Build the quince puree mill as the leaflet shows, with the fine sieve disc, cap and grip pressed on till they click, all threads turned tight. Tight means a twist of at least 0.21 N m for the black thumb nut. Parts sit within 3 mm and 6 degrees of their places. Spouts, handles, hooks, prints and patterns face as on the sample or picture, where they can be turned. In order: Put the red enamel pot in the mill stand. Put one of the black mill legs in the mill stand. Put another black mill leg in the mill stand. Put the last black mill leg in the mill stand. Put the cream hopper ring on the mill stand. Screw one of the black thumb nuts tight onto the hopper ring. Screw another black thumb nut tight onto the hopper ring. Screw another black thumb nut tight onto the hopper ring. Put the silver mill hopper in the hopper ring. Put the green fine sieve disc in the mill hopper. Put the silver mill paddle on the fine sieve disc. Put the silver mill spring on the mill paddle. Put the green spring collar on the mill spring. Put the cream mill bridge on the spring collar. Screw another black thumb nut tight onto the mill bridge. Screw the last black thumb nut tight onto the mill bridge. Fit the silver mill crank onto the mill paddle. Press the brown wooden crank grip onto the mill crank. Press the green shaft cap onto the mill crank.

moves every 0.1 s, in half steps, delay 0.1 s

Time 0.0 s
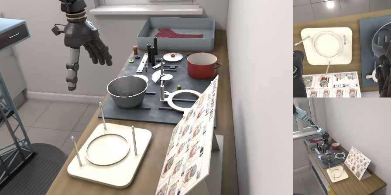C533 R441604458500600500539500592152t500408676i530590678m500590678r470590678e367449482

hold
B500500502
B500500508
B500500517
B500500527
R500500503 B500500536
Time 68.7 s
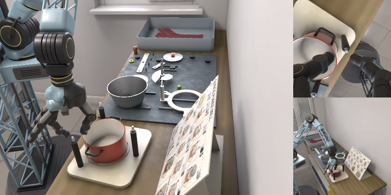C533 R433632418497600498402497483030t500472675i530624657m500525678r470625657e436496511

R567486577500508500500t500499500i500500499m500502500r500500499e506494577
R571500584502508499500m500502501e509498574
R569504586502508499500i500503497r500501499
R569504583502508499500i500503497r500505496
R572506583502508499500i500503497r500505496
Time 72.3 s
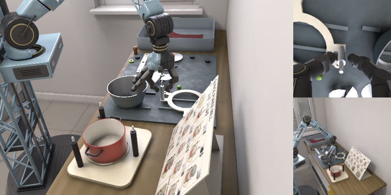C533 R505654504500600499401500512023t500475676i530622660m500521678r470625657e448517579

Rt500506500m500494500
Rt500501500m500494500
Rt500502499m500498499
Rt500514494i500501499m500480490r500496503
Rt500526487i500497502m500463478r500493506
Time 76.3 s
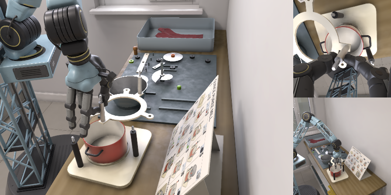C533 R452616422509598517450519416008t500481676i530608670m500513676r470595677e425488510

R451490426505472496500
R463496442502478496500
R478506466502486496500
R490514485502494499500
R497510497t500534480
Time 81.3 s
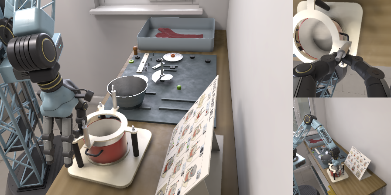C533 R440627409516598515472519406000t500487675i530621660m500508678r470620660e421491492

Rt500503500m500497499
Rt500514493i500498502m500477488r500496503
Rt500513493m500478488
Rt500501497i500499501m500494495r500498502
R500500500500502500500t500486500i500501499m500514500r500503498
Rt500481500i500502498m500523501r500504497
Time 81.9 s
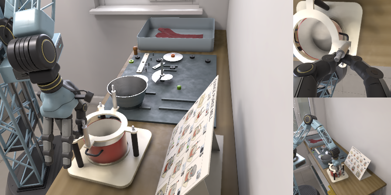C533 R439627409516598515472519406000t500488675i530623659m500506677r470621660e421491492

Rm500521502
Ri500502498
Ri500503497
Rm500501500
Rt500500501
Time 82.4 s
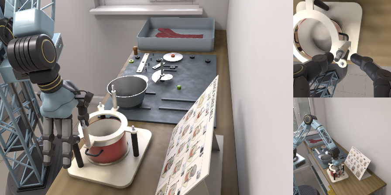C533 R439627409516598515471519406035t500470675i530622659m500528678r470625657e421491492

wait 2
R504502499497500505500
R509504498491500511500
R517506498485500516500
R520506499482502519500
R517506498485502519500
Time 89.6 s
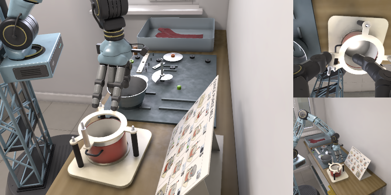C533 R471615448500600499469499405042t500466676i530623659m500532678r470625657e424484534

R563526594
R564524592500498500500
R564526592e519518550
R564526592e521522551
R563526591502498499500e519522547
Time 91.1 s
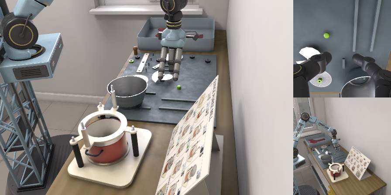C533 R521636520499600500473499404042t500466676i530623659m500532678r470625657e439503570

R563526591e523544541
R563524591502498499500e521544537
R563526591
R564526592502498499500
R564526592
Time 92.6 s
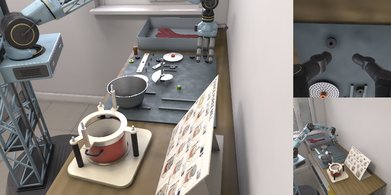C533 R570656590499600499476499403042t500466676i530623659m500532678r470625657e460551592

R512520514
R503512503
hold
hold
hold
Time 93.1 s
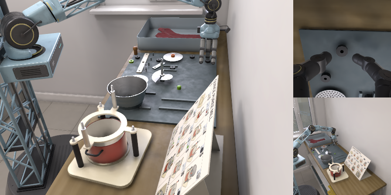C533 R574660595500600500477499403042t500466676i530623659m500532678r470625657e463558591

R500506500
R502514499
R502526499
R500532497t500502500i500502498m500498500
R499530498t500506500m500494500
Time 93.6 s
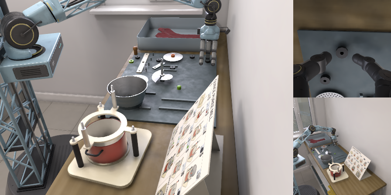C533 R574662595500600500477500403042t500466676i530623659m500532678r470625657e463559591

R499520498
R500510500t500506500m500494500
Rt500506500m500494500
Rt500506500m500494500
Rt500502500m500494500
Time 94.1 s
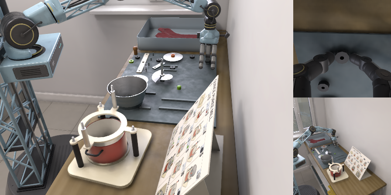C533 R574667595500600500477500403028t500473676i530622660m500525678r470625657e464562591

Rt500504498i500502498m500493497r500499501
Rt500508497i500499501m500487495r500495504
Rt500512495i500494505m500482492r500493506
Ri500492506r500493506
Rt500512496i500491507r500492506
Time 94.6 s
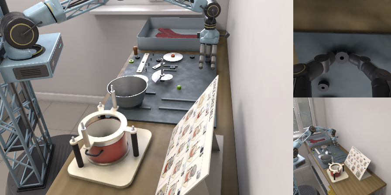C533 R574667595500600500477500403024t500474676i530620661m500522678r470621660e464562591

Ri500493505m500483494r500492506
R500498500i500492505r500492506
R499488498i500495503r500492505
R499478496500498500500i500495503r500492505
R494460487500496500500i500494503
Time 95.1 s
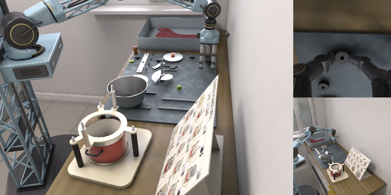C533 R574666595500600500477500403024t500475675i530607670m500522678r470610669e464561591

R486450475500490500500r500493504
R472450450500480500500i500495503
R457462426500472500500i500495502e473424494
R450470409500468500500i500495502r500497501
R446468404500466500500
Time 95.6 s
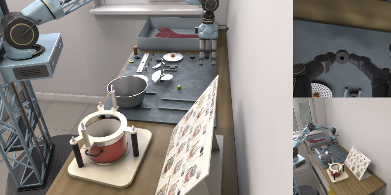C533 R568656585500600500490500401024t500475675i530600674m500522678r470601674e460547590

R446468401498464501500i500497501r500497501
R444470403498464501500r500496501
R444472403498466501500
R444470403498466501500
R446470401498464501500
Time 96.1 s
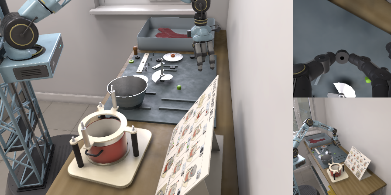C533 R554648560501600500521500402024t500475675i530595676m500522678r470595676e453526580

R447470403498464501500e478444453
R446468401498466501500
R446470404498466501500
R446470401500464503500
R447470403500464503500
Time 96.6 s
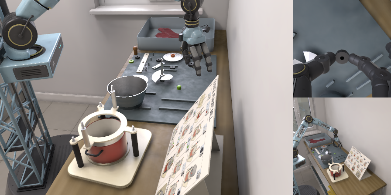C533 R540641534501600500551500414024t500475675i530595676m500522678r470595676e447510567

R447470403498466501500
R444470405500466500500
R444470403500464500500
R446470401498464501500e473466444
R447470403498466501500e474470449
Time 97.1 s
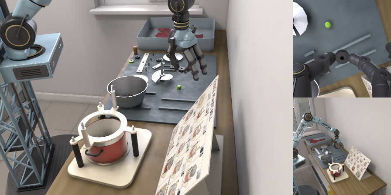C533 R526633509501600500576500435024t500475675i530595676m500522678r470595676e440498550

R446472404498466501500
R444470403498464501500
R444472403500464503500
R447472403501466502500
R445480400500466500500
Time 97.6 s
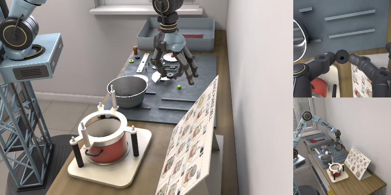C533 R512626484500600500593500462024t500475675i530595676m500522678r470595676e432490535

R443488398500464500500
R443496401498464501500
R446504401498464501500
R445508400498464501500e491502444
R443512398500464500500e493504443
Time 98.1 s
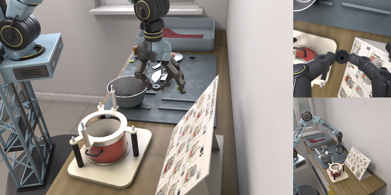C533 R498623458500600500600500494024t500475675i530595676m500522678r470595676e426487519

R445514400500464500500
R444514403500466500500
R447512406498466501500
R455512420497472500500
R465514438499478498500
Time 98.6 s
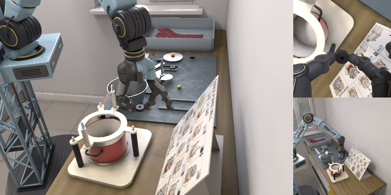C533 R483627432500600500597500526024t500475675i530595676m500522678r470595676e424489503

R477518464500486500500
R491520484
R500514497
hold
hold
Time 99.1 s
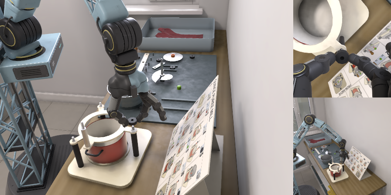C533 R478631423500600500593500536024t500475675i530595676m500522678r470595676e423491496

R500498500500498500500
hold
hold
R498502501
R500504500
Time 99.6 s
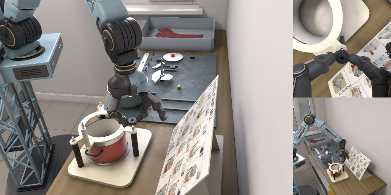C533 R478631423500600500593500537024t500475675i530595676m500522678r470595676e423491496

R499506498
R500510497
R500512500
R500512500
R500510500
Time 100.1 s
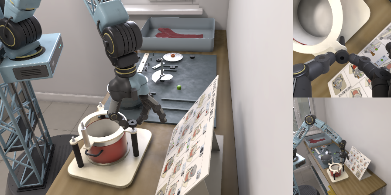C533 R478633423500600500593500537024t500475675i530595676m500522678r470595676e424492495

R499510498
R500510500
R498508501
R500506500
hold
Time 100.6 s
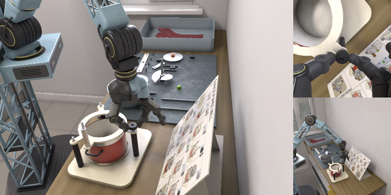C533 R478636423500600500593500537024t500475675i530595676m500522678r470595676e425493495

hold
R498500501
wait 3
R501500502t500506498m500491497
R505498503t500501500m500499500
R510498505t500499500m500501500
R514498507
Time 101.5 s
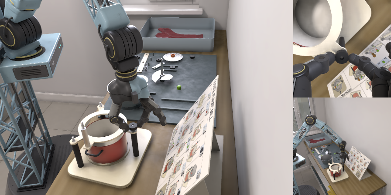C533 R478636423500600500593500537026t500473676i530595676m500522678r470595676e425493494

R515498508t500501499m500502500
R513496512t500502499i500502499m500503500r500502499
R515496529t500500499i500504498m500506500r500504498
R519498547t500499498i500515492m500507500r500516492
R533498551i500520488m500506500r500520489
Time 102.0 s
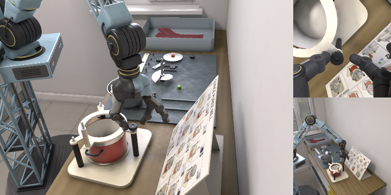C533 R480635427500600500593500537040t500463677i530597675m500527678r470597675e426493496

R544498536t500504498i500519488
R546500510t500506498i500516489r500514490
R542500487t500506499r500511492e527522498
R528500465i500506495
R512502455t500501501i500502498r500505496
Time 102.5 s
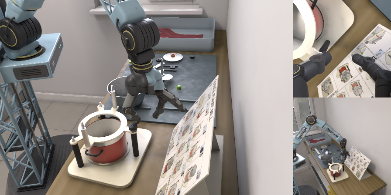C533 R490635431500600500593501537041t500467675i530623659m500531678r470621660e430494500

R491500450
R474500451i500504496
R461502467t500494502
R453500485t500491502
R456502514t500489503
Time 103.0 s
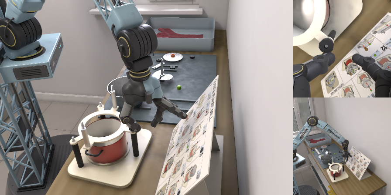C533 R487635420500600500593500537035t500473674i530621660m500531678r470625657e430497494

R468502536t500489502
R488502550t500493502
R506500556
R525500550t500501500
R537500537t500505499
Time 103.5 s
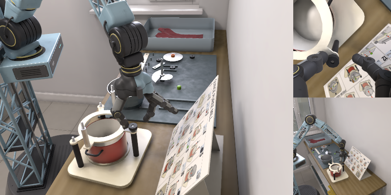C533 R482635429500600500593500537050t500458678i530621660m500531678r470625657e426492498

R546500513t500507499
R543500489t500509498
R531500465t500508498
R512500447t500506499
R491500444
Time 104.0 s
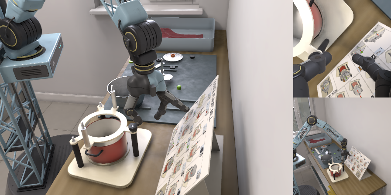C533 R491635429499600500593501537040t500468675i530622660m500531678r470625657e430495499

R474500451
R461502467t500496501
R454500487t500492502e485488497
R458500515t500490502
R471502536t500490502
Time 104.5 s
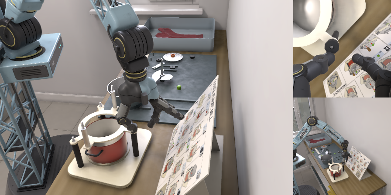C533 R484635420500600500593500537036t500472675i530622660m500531678r470625657e429496493

R486504552t500492501
R507504557
R528502550
R540500537t500504500
R543500513t500507500
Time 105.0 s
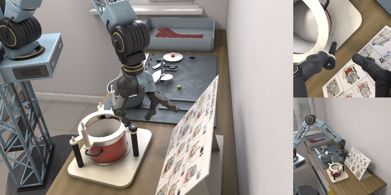C533 R484635431500600500593501537050t500457677i530622660m500531678r470625657e427492499

R542500490t500509499
R529502467t500509499
R515502447t500506499
R491500444
R474500451
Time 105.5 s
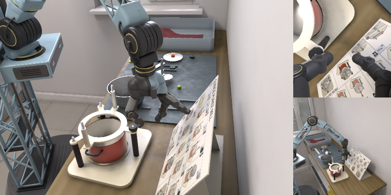C533 R491635426499600500593501537037t500471675i530622660m500531678r470625657e431496497

R461500467t500496501
R454500487t500492502
R458500515t500490502
R469502535t500490502
R488504550t500492502
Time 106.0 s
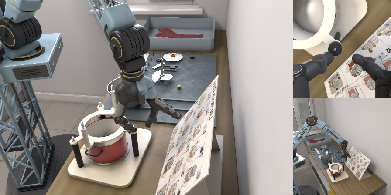C533 R482635422500600500593500537040t500468675i530622660m500531678r470625657e427495493

R506504556t500495501
R526502551t500499501e511498531
R533502541t500503500
R512502526t500506499
R479500510t500508499
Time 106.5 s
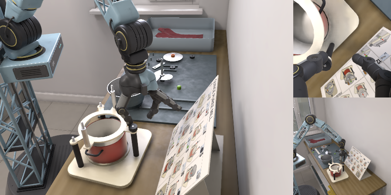C533 R485635433499600500593501537049t500459677i530622660m500531678r470625657e427493500

R458498486t500506499
R459498462
R475502447
R494502450
R502500472
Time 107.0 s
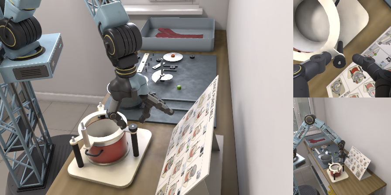C533 R478635426500600500593500537042t500466676i530622660m500531678r470625657e424491497

R502500490
hold
hold
R511500504
R520500511
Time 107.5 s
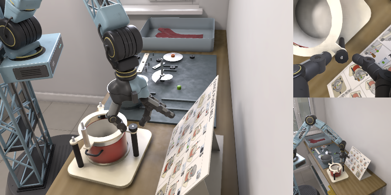C533 R478636423500600500593500537042t500466676i530622660m500531678r470625657e425493495

R522500528
R518500542
R528500547
R540502537t500506499
R547502512t500508498
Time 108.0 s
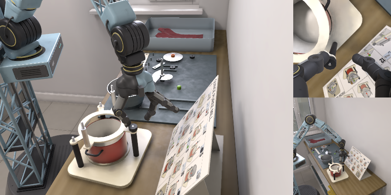C533 R483635431500600500593501537047t500461677i530622660m500531678r470625657e426492499

R543502489
R526502466t500506499
R511500451
R492498448t500499500
R479500452t500496501e500508479
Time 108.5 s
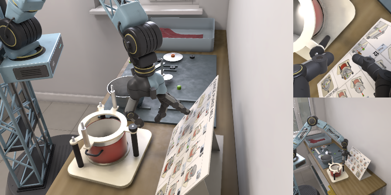C533 R491635426500600500593500537036t500472675i530622660m500531678r470625657e431496497

R482502460t500493502
R486502472t500491502
R471500488
R450500504t500498500
R446498520
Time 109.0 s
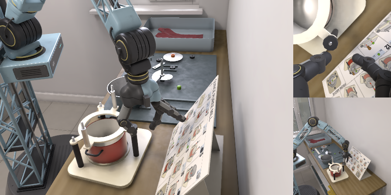C533 R485636418500600500593500537042t500466676i530622660m500531678r470625657e430498492

R462498533t500501500
R483500526
hold
hold
R500500500
